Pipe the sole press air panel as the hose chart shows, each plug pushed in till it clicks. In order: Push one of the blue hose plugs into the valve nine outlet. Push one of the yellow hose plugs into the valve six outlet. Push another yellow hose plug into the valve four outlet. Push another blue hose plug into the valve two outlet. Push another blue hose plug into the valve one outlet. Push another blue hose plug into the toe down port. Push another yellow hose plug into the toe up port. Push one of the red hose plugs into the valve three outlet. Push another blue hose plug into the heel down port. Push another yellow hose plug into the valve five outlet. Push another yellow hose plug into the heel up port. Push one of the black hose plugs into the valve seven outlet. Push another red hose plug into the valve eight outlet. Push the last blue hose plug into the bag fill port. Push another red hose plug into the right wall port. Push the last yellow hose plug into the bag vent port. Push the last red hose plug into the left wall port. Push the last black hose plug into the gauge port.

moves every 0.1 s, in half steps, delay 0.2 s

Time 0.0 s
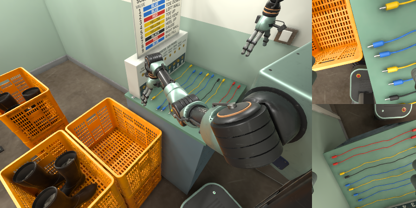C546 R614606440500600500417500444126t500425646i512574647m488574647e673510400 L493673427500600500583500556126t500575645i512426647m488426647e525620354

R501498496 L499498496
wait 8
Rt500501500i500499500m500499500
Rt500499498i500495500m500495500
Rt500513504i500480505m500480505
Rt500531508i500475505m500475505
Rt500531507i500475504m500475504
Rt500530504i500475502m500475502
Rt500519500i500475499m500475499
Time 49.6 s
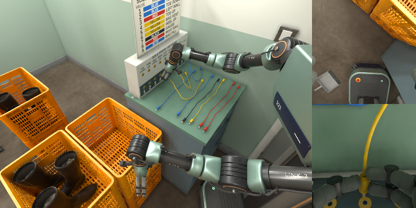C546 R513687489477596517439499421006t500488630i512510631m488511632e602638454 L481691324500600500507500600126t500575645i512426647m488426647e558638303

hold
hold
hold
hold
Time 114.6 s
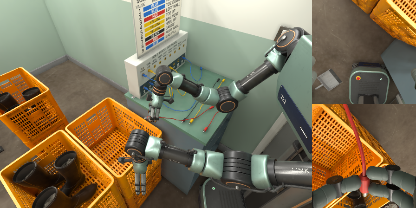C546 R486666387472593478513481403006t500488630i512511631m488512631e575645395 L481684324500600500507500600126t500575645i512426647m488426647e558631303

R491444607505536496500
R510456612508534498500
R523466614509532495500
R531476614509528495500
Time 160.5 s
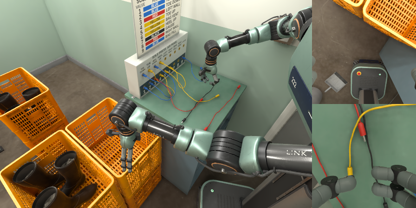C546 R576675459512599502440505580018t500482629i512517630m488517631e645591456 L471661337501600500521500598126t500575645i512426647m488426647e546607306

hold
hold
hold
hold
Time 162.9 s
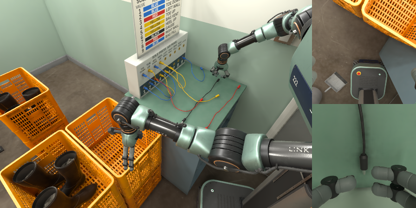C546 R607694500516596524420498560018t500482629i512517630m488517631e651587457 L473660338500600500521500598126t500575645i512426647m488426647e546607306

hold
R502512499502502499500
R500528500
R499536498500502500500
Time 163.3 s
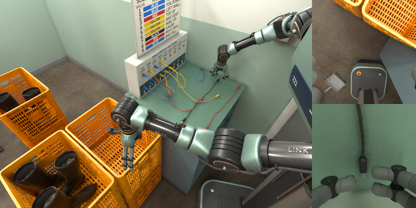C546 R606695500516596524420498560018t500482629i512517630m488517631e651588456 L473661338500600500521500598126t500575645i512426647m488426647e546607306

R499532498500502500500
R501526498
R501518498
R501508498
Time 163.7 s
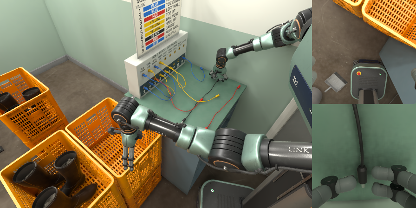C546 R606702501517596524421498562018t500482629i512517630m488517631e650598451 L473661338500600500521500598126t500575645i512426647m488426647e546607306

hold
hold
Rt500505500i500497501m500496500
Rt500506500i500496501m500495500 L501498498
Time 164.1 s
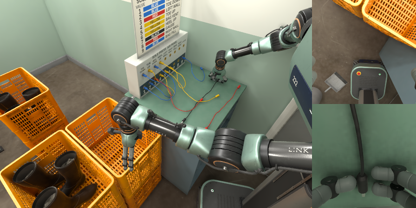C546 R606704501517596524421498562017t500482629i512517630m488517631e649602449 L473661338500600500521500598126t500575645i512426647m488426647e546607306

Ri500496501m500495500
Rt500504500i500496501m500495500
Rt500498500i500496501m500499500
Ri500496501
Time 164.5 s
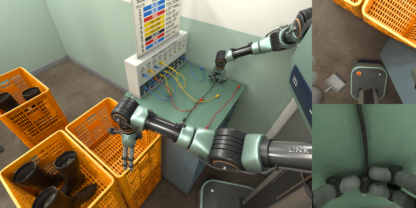C546 R606704501517596524421498562009t500487630i512513630m488513631e649602449 L473661338500600500521500598126t500575645i512426647m488426647e546607306

Rt500503498i500498499m500496498
Rt500512493i500493496m500490495
Rt500519488i500488492m500485491
Rt500519486i500486491m500483490
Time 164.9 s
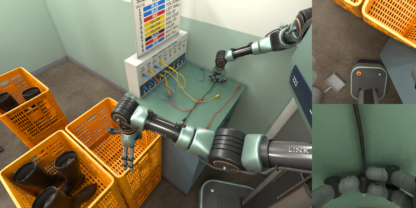C546 R606704501517596524421498562007t500486629i512510630m488511631e649602449 L473661338500600500521500598126t500575645i512426647m488426647e546607306

R501496498t500518487i500487492m500484491
R501484496t500519486i500486491m500483490
R499472496500498500500t500516489i500488493m500485492
R497464497500492500500t500514490i500489494m500486493
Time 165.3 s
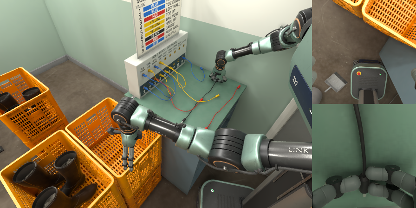C546 R606704500517596524421498562006t500487630i512510630m488512631e649602449 L473661338500600500521500598126t500575645i512426647m488426647e546607306

R491466496499486498500
R471460502496470495500t500515490
R452456508491456492500
R437458514489450491500
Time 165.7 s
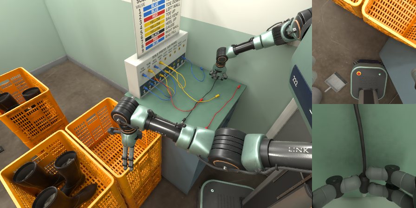C546 R604698500516595525417499556006t500488630i512510631m488512631e651595452 L473660338500600500521500598126t500575645i512426647m488426647e546607306

R434468517487452491500
R433474520488452493500
R433478520490452495500
R427480521493452498500
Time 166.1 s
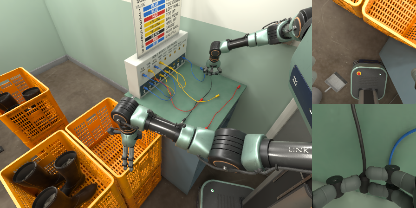C546 R592691504514597522404508525006t500488630i512510631m488512632e645596454 L473661338500600500521500598126t500575645i512426647m488426647e546607306

R426484519494452500500
R423484520496448501500
R421484521498446501500
R419486522503448503500
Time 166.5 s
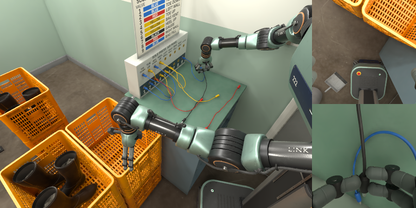C546 R576688508508598520401510490006t500488630i512510631m488512632e634603452 L473660338500600500521500598126t500575645i512426647m488426647e546607306

R415486523506446505500
R417486522508444506500t500516489i500488492m500485491
R419488522510444505500
R425490522512446505500
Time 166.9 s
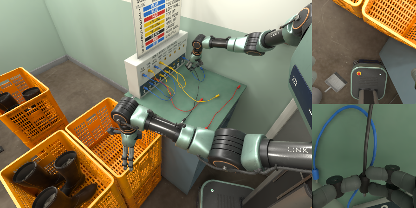C546 R559685513498597522412508454006t500488630i512510631m488512632e620607450 L473661338500600500521500598126t500575645i512426647m488426647e546607306

R433492520512448505500
R453494516509460504500t500517487i500486491m500483490
R473498508504476501500t500519486i500485490m500482489
R490498503502490499500t500516489i500487492m500484491
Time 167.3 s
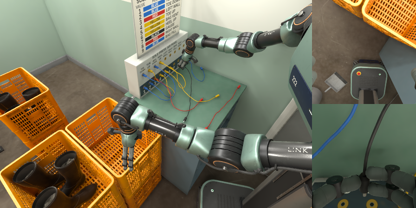C546 R543684518485596526434510426006t500488630i512510631m488512632e607607448 L473661338500600500521500598126t500575645i512426647m488426647e546607306

Rt500515490i500489493m500486492
hold
hold
hold
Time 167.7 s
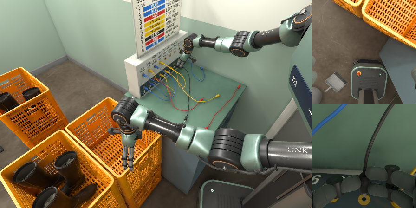C546 R540685519484595526439511421006t500488630i512510631m488512632e602606447 L473661338500600500521500598126t500575645i512426647m488426647e546608306

hold
L501500498
Re499506502 L501506498e496504499
Re503512503 L503512497e496512499
R503494497e507518504 L503516497e496518501
Re508520506 L503520497e496520501
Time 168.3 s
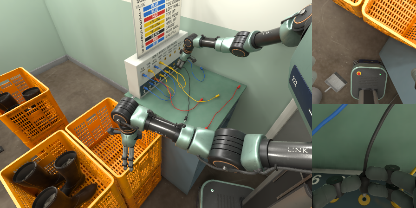C546 R540684519484595526439511421006t500488630i512510631m488512632e602606447 L473661338500600500521500598126t500575645i512426647m488426647e546608306

Re510524507 L501526498e496526499
Re510528507 L501530498e496530499
Re511530509 L501534498e496532499
Re511530509 L503538497e496536501
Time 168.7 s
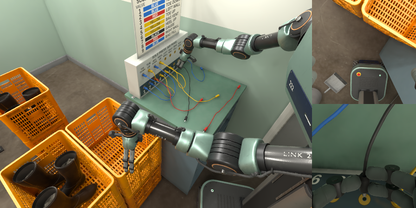C546 R541684519484595526439511421006t500488630i512510631m488512632e605611449 L473666338500600500521500598126t500575645i512426647m488426647e546613306

Re512530511 L503540497e498538499
Re509532510 L503542497e498540499
Re507530510 L501542498e496540499
Re507532510 L501544498e496540499
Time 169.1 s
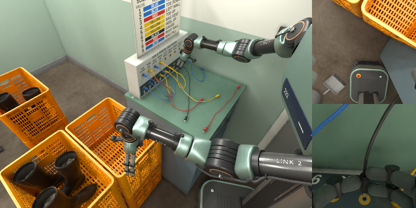C546 R541684519484595526439511421006t500488630i512510631m488512632e609617451 L473674338500600500521500598126t500575645i512426647m488426647e546621306

Re507530510 L501542498e496540499
Re505530511 L501542498e498540499
Re503530510 L503540497e498540501
Re503528510 L503538497e496540501
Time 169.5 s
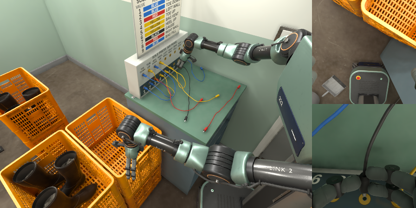C546 R541684519484595526439511421006t500488630i512510631m488512632e612624453 L473684338500600500521500598126t500575645i512426647m488426647e546630306

Re503530510 L503538497e496540501
R501498498e500526508 L501532498e496534501
Re497522505 L501526498e496526501
Re497516505 L501522498e496520501
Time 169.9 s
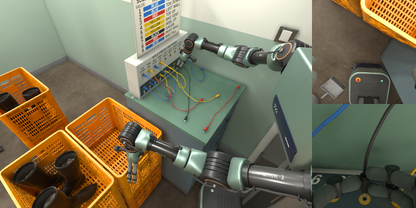C546 R541684519484595526439511421006t500488630i512510631m488512632e614629456 L473692338500600500521500598126t500575645i512426647m488426647e546639306

Re497514503 L501518498e496516501
L503512497e496512501
L503508497
hold
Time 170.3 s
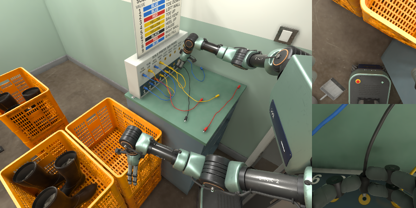C546 R540684520484595526439511421006t500488630i512510631m488512632e615633457 L473697338500600500521500598126t500575645i512426647m488426647e546644306

hold
hold
R512500490495500497500
R517502487491500496500
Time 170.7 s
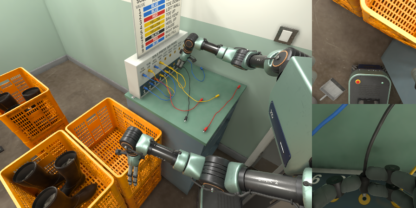C546 R540684520484595526439511421006t500488630i512510631m488512632e615633457 L473699338500600500521500598126t500575645i512426647m488426647e546645306

R508504493496500499500
R495508504505500503500
R486510510507500504500 L501498498
R483510513
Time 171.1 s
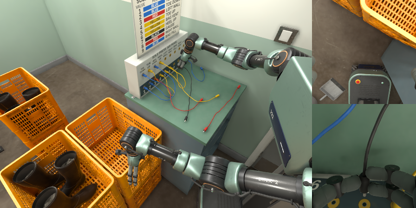C546 R542685519485596523439509421006t500488630i512510631m488512632e615633457 L473699338500600500521500598126t500575645i512426647m488426647e546645306

hold
R496500501
hold
hold
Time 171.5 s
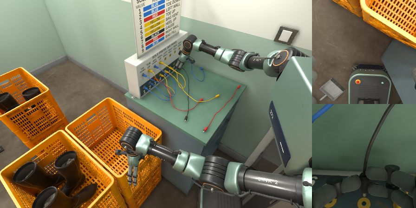C546 R539688521483595525439510421006t500488630i512510631m488512632e611635456 L473699338500600500521500598126t500575645i512426647m488426647e546645306

hold
R495490504
R488484510499500498500
R486488510
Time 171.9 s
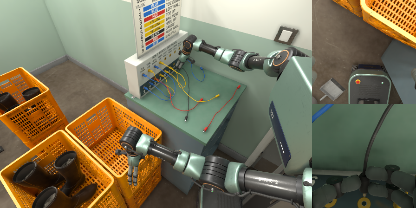C546 R539687521483595525439510421006t500488630i512510631m488512632e611635456 L473699338500600500521500598126t500575645i512426647m488426647e546645306

R490496507499498498500
R495502504
R497502505
R495500506
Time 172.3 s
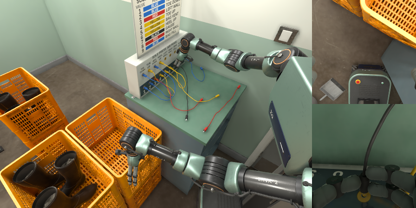C546 R536686524484596524440510421006t500488630i512510631m488512632e605634455 L473699338500600500521500598126t500575645i512426647m488426647e546645306

R492498507
R490496507
R488496508t500516489i500488492m500485491
R486496510t500517487i500486491m500483490
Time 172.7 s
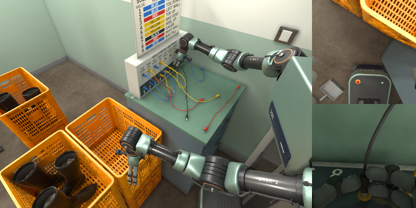C546 R534687525484596524440510421006t500488630i512510631m488512632e601633454 L473699338500600500521500598126t500575645i512426647m488426647e546645306

R484496511t500519486i500485491m500482489
R484494511t500520485i500484490m500481489
R485494513
R486496510m500481488
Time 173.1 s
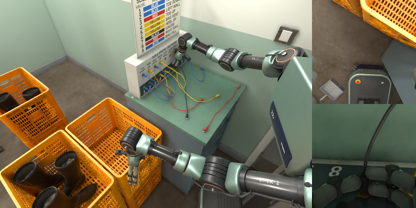C546 R533687526485596524440510421006t500488630i512510631m488512632e596631453 L473698337500600500521500598126t500575645i512426647m488426647e546645306

hold
hold
hold
R497494503
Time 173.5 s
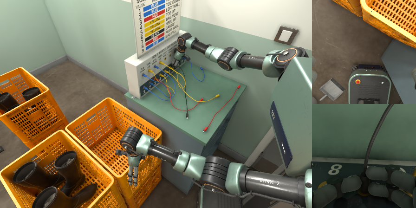C546 R532687527485596524440511421006t500488630i512510631m488512632e593629453 L473698337500600500521500598126t500575645i512426647m488426647e546645306

R501496498t500514489i500489492m500486491
R507496494t500503496i500499497m500496496
R511494488t500495499i500506499m500504498
R516484483t500494500i500507500m500505499
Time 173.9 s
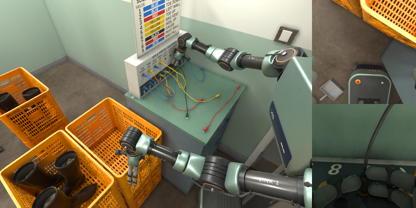C546 R532687527484596525440511421006t500488630i512510631m488512632e595630453 L473699338500600500521500598126t500575645i512426647m488426647e546645306

R519472480t500493501i500507501m500506500
R517462480500498500500t500496501i500503501m500503501
R514456477500492500500t500499500
R515448458499480498500
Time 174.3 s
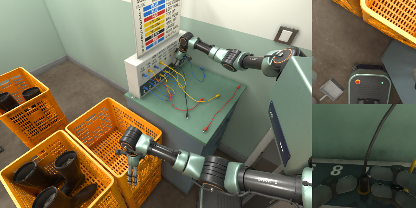C546 R535684525484596525440511421018t500482630i512517630m488517630e601633455 L473699338500600500521500598126t500575645i512426647m488426647e546646306

R520440432501468496500
R522448404502460493500
R523460385502454491500
R521474373501452489500
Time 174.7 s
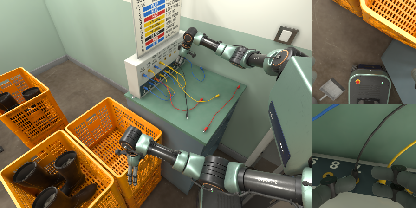C546 R537674515482596523454513412018t500482629i512517631m488517631e613631458 L473699338500600500521500598126t500575645i512426647m488426647e546645306

R521486371499454490500
R520498369497456490500
R521504373497458490500
R521508373495458491500
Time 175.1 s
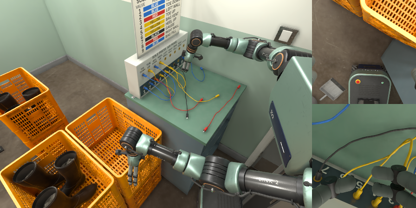C546 R541670489482597519485517403018t500482629i512517631m488517631e629622463 L473699338500600500521500598126t500575645i512426647m488426647e546645306

R522512375496460493500
R521516373494462493500
R522520375492466494500
R521524377491468496500
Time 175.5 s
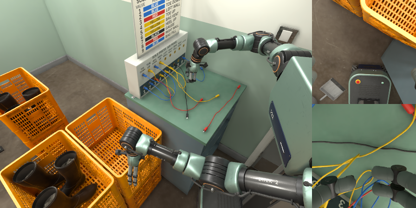C546 R545672464484598513514516402018t500482629i512517631m488517631e634613465 L473699338500600500521500598126t500575645i512426647m488426647e546645306

R523528377491468496500
R524530381491470498500
R523532379490472501500
R524534381490474501500
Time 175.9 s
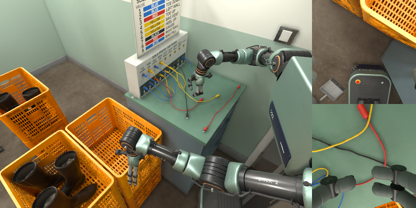C546 R549678439485599503537509407018t500482629i512517631m488517631e634630459 L473699338500600500521500598126t500575645i512426647m488426647e546645306

R526538380488474501500
R523540387488476503500
R525542386489476505500
R525544386487478506500
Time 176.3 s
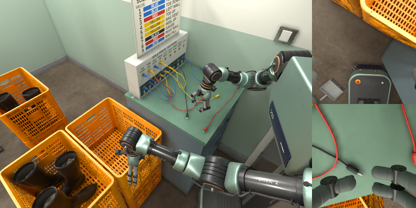C546 R554686415484598493554503416018t500482629i512517631m488517631e635656438 L473699338500600500521500598126t500575645i512426647m488426647e546645306

R525544393488478508500
R522538410490484507500
R517528437493492506500
R509514466
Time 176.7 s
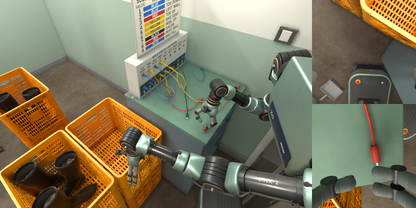C546 R559695392481596482566499425018t500482629i512517631m488517631e640672400 L473699338500600500521500598126t500575645i512426647m488426647e546645306

hold
hold
hold
hold
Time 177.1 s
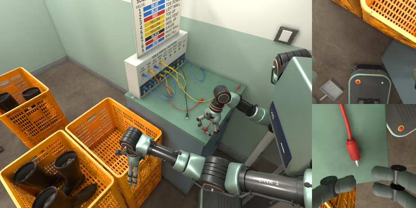C546 R560698386479596480568499426018t500482629i512517631m488517631e644672382 L473699337500600500521500598126t500575645i512426647m488426647e546645306

hold
R501500498
hold
hold
hold
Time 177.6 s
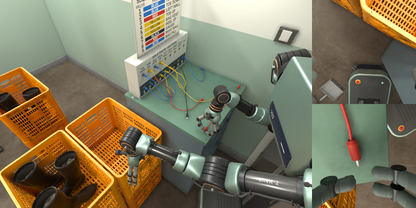C546 R560698386479596480567499426018t500482629i512517631m488517631e644672382 L473699337500600500521500598126t500575645i512426647m488426647e546645306

R501496498 L502494499
R501486498e495490504 L502484499e498486501
R500472500e497476505 L502472499e498472499
R502468499e497468505 L501468498e498466499
R502478499e499476502 L503478497e498476499
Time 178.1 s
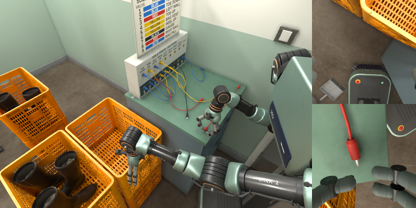C546 R560697386479596479567499426018t500482629i512517631m488517631e643672381 L473698338500600500521500598126t500575645i512426647m488426647e546645306

hold
hold
R501498498
hold
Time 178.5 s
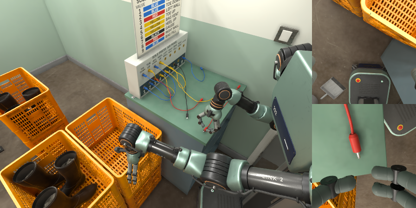C546 R560693386479596479567499426018t500482629i512517631m488517631e644667382 L473693337500600500521500598126t500575645i512426647m488426647e546640306

L502496499
B498496502
B492486507
B486475513
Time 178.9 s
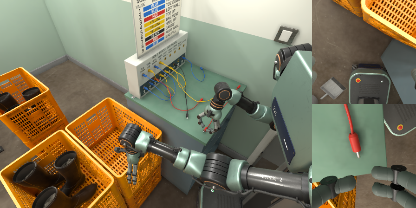C546 R560693386479596479567499426018t500482629i512517631m488517631e643667381 L473693337500600500521500598126t500575645i512426647m488426647e546640306

B484470516
B488476512
hold
hold
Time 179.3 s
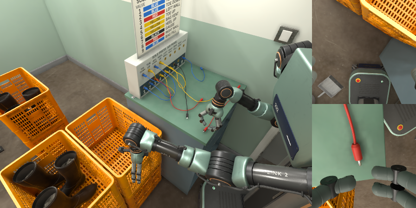C546 R564693390480596479570499428018t500482629i512517631m488517631e648667389 L478693339500600500518500598126t500575645i512426647m488426647e553640311

hold
hold
hold
hold
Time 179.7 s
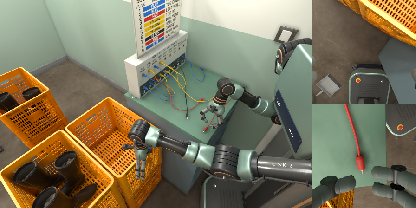C546 R565693393480596479570499429018t500482629i512517631m488517631e649667391 L480694341500600500517500598126t500575645i512426647m488426647e554640312

hold
hold
hold
hold
